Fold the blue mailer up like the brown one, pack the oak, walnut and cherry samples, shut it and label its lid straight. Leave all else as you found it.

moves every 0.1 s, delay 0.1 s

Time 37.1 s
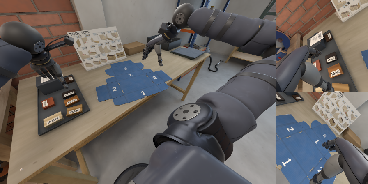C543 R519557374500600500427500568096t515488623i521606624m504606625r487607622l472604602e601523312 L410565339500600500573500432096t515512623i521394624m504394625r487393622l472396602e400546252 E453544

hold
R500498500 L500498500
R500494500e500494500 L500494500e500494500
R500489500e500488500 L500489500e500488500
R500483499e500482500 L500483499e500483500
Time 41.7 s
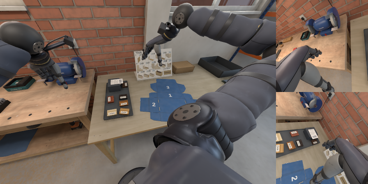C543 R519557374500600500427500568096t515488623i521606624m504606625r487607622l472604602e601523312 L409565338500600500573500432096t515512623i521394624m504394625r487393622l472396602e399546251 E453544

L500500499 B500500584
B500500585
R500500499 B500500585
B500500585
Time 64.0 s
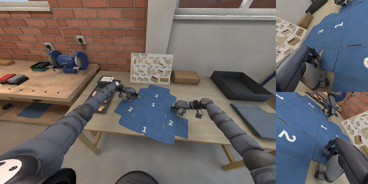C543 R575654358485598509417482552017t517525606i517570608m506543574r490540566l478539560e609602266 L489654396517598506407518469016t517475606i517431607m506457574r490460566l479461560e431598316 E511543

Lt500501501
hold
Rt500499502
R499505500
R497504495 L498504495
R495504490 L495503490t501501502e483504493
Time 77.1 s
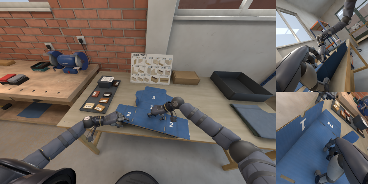C543 R532652342500600501403500526040t514509615i515584616m506543574r490540566l478539560e601602275 L479639326576564510437577491039t515491616i515416617m506457574r490460566l479461560e387612257 E511543

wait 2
L501502501
Ri501498501
hold
Rt502504502
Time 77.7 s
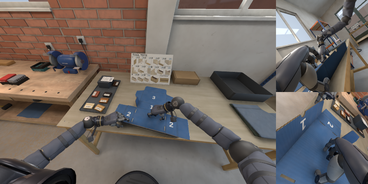C543 R532652343500600501403500526040t515509615i515584616m506543574r490540566l478539560e601602275 L480639326576564510437577492039t515491616i515416617m506457574r490460566l479461560e387612257 E511543

hold
L499501508500501500500
Rt502504501 L497501518500503500500
Ri500498500 L499500525500506500500
L503498528499510501500
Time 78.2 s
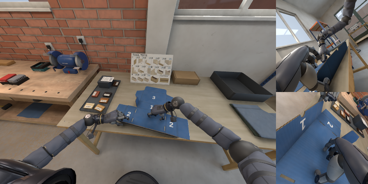C543 R532652343500600501404500526040t515509615i515584617m506543574r490540566l478539560e601602275 L479639331577564507436577495039t515491616i515416617m506457574r490460566l479461560e390613263 E511543

L510497527499513501500
L515498525500514500500
L520499521500515500500
L524501516500515500500
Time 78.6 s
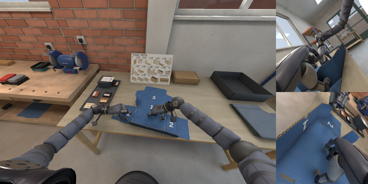C543 R532652343501600501403500526040t515509615i515584616m506543574r490540566l478539560e601602275 L485638340576564491437577508040t516491616i515416617m506457574r490460566l479461560e400615281 E511543

L526501510500514501500
L527502503500514501500
L527502498500514500500t499499499e526497525
L526502493500514500500
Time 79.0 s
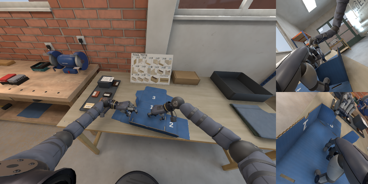C543 R532652343501600501403500526040t515509615i515584616m506543574r490540566l478539560e601602275 L496638341572564475439577521039t515491616i515416617m506457574r490460566l479461560e413615293 E511543

L522503488500514500500
L519504484500514500500
L515504482500513500500
L512505479500513500500
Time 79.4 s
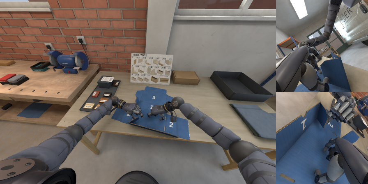C543 R532652343500600501403500526040t515510615i515584616m506543574r490540566l478539560e601602275 L503639333566564461445576533039t514490615i515416617m506457574r490460566l479461560e421615298 E511543

L506505489t500500501
L499502509499497500500
L492501523499489500500
L487503527500486500500t501500500
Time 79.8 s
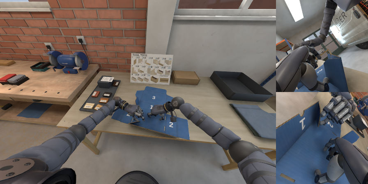C543 R532652343500600501403500526040t515510615i515585616m506543574r490540566l478539560e601602275 L503640334566564461445577533039t514490616i515416617m506457574r490460566l479461560e422615299 E511543

L482503523500486500500
L478502519500485500500
L475499515501487504500t502492491i501508491e472495489
L472495514503491510500t502488491i501511491e469487496
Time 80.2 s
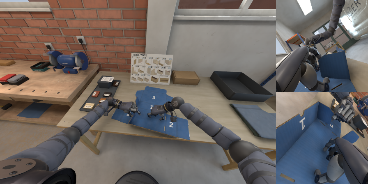C543 R532652343500600501403500526040t515510615i515584616m506543574r490540566l478539560e601602275 L495640343571566476437575521036t515489614i516418615m506457574r490460566l479461560e413614294 E511543

L470492514504495514500i501510492
L469491515504496516500t500494498i500504499
L469494515504497516500t500496498i501505498m500500499r500500499l500500499
L469498516504498516500t500500499i500503500m499500500r499500500l500501500
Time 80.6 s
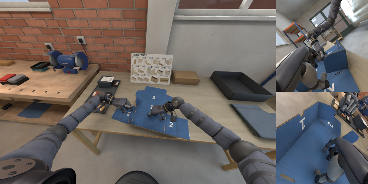C543 R532652343500600501403500526040t515510615i515584616m506543574r490540566l478539560e601602275 L481637349556582485421558521020t516478607i517428608m506457574r490460566l479461560e402606295 E511543

L469503517504499516500t500499500m500500501r499500500
L469508518504499517500m500500501r500500501
L469511518504500517500t500495499i501506498m500500499r500500499l501500499
L468512519504500517500t501488496i502512495m500500497r501500497l501500497e494483509
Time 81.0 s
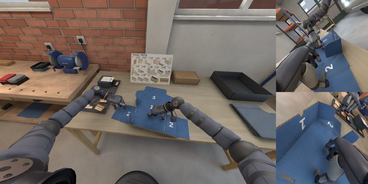C543 R532652343500600501403500526040t515510615i515584616m506543574r490540566l478539560e601602275 L466640356534594491409535523017t516476606i517431607m506457574r490460566l479461560e398599298 E511543

Rt501503502 L473519517504500515500t501500500i500499500m500499500r500499500l500499500
L479530513503500512500t500503501m500500501r500500501l500500501
Ri500497501 L488531508501500507500
L495521505501500504500
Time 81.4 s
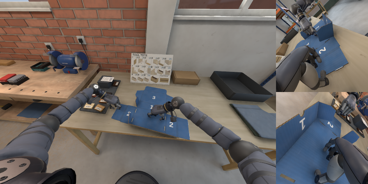C543 R532652343501600501404500526040t515509615i515584616m506543574r490540566l478539560e601602275 L456650361518598495405519524016t517475606i517431607m506456574r490460566l479461559e399597301 E511543

Ri500498501 L501513502
L502510501500500500500
Rt502504501 L501508501
hold
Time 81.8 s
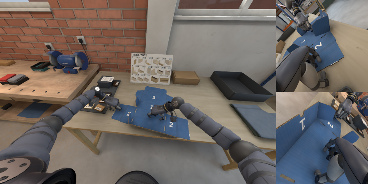C543 R532652343500600501403500526040t515509615i515584617m506543574r490540566l478539560e601602275 L456654362517598496404517524016t517475605i517430607m506457574r490460566l479461560e400598301 E511543

hold
L504504501t500501501
L506503501
Ri501499500 L508503500
Rt502504501 L508503500t500500501
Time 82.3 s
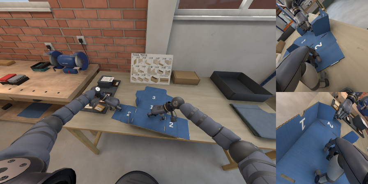C543 R532652343500600501403500526040t515509615i515584617m506543574r490540566l478539560e601602275 L457654361516599496404517524017t517476606i517430607m506457574r490460566l479461560e401599301 E511543

L508504500
L508503500t501500501
L506499500499501500500t501500502
L504495500
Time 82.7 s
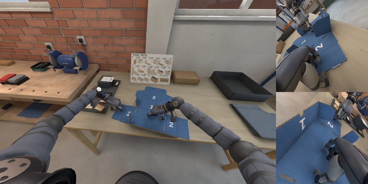C543 R532652343500600501404500526040t515509615i515584616m506543574r490540566l478539560e601602275 L460654361516599496404517524018t517477607i517430607m506457574r490460566l479461560e401599301 E511543

L499495502
L495497503500500499500
L494504503t500498498
R501513498 L497510502
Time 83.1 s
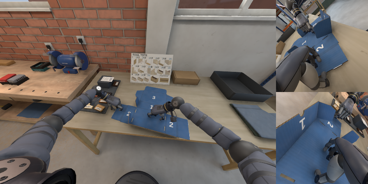C543 R532652343500600501404500526040t515510615i515585616m506543574r490540566l478539560e601602275 L458652361517599496405517525017t518476608i517430607m506457574r490460566l479461560e400598301 E511543

L501508502
L504504501
L507503500
Ri500498501 L507502499499500499500t499500501
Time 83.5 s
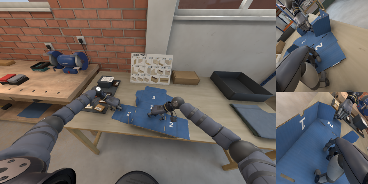C543 R532652343500600501404500526040t515510615i515585616m506543574r490540566l478539560e601602275 L458654361517599496405517524017t517476606i517430607m506457574r490460566l479461560e401599301 E511543

L505497500498500495500
L503491501497500490500
L503487501497500486500
L504485501496501485500t500498499
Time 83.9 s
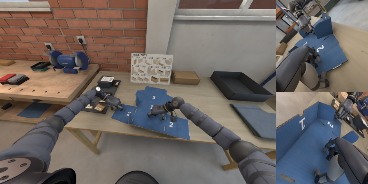C543 R532652343500600501404500526040t515509615i515584616m506543574r490540566l478539560e601602275 L460651361526596494407527524019t517477608i517430607m506457574r490460566l479461560e402600301 E511543

L505484500496501486500
L507483500496500486500t500497498e502501501
L507483500496500485500t500496498
Rt502505501 L508483500496501486500
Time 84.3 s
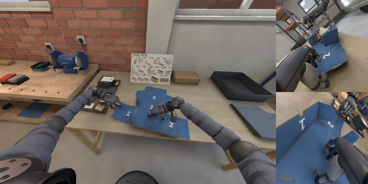C543 R532652343500600501404500526040t515509615i515584616m506543574r490540566l478539560e601602275 L461644360545589489414546522019t517478607i517430607m506457574r490460566l479461560e403601301 E511543

R502513498i500500501 L511482499497501489500t500496499
L514481498498500492500
L517480496498500495500
L518481496t500500501
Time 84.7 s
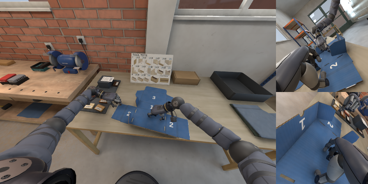C543 R532652343500600501403500526040t515510615i515584617m506543574r490540566l478539560e601602275 L466635359557581486422559520015t517474606i517430607m506457574r490460566l479461560e403602300 E511543

Ri500499500 L521481495t500502501
L526482494
L530484493e500500501
L532486493e503500502
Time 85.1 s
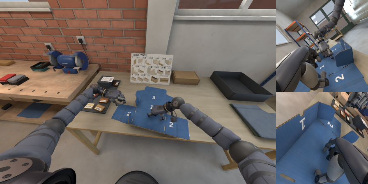C543 R532652343500600501403500526039t515510615i515585616m506543574r490540566l478539560e601602275 L476627356558580485422560520017t517475606i517430607m506457574r490460566l479461560e402602300 E511543

L533488493500500499500e506502502
L535491492e508504503
L535494491
L535496491
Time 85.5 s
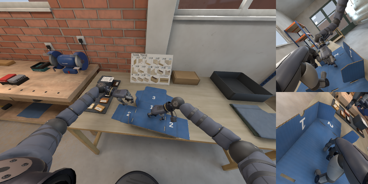C543 R532652343500600501403500526040t515510615i515585616m506543574r490540566l478539560e601602275 L490622352558580485423560520017t517476607i517430607m506457574r490460566l479461560e405603301 E511543

Ri500498501 L535499492
L531502493
L509501499
L485499506
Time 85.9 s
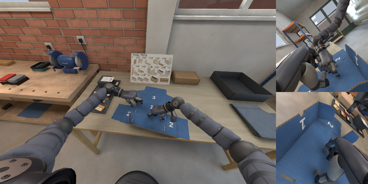C543 R532652343500600501403500526040t515510615i515585616m506543574r490540566l478539560e601602275 L503621348558580485423560520017t517476607i517430607m506457574r490460566l479461560e410605302 E511543

L472500511
L471502511
L472505510
Ri501498501 L472505510e489493498
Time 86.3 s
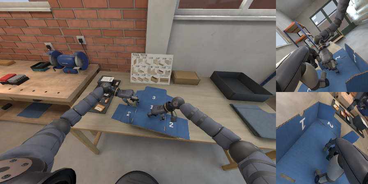C543 R532652343500600501403500526040t515509615i515584616m506543574r490540566l478539560e601602275 L492621351559580485423560520017t517476607i517430607m506457574r490460566l479461560e406604300 E511543

Rt502505501 L466495512
L464484513
L476487509
L492495504
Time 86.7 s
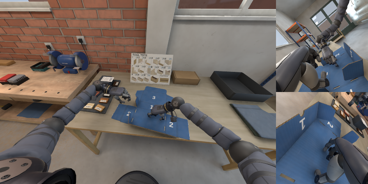C543 R532652343500600501404500526040t515510615i515584616m506543574r490540566l478539560e601602274 L478617355559580486423560520017t517476607i517430607m506457574r490460566l479461560e401599300 E511543

hold
Rt501505501
L498501502500500501500
L484499506500500503500
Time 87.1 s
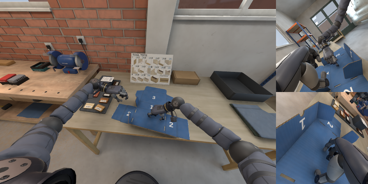C543 R532652343500600501404499526040t515510615i515584617m506543574r490540566l478539560e601602274 L477617356558580485423560520017t517476607i517430607m506457574r490460566l479461560e400599300 E511543

Ri500498500 L470498511501500506500
L468505512503500511500
L474514509504500515500
R501513498 L479520508504500517500
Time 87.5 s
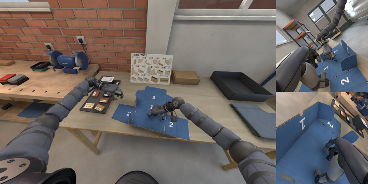C543 R532652343500600501404500526040t515510615i515585616m506543574r490540566l478539560e601602274 L466618359549587488416550522017t517476607i517430607m506457574r490460566l479461560e397594301 E511543

L482522508503500517500
L482525507503500516500e496491503
L483529507504500516500e496493501
L490537505503500512500
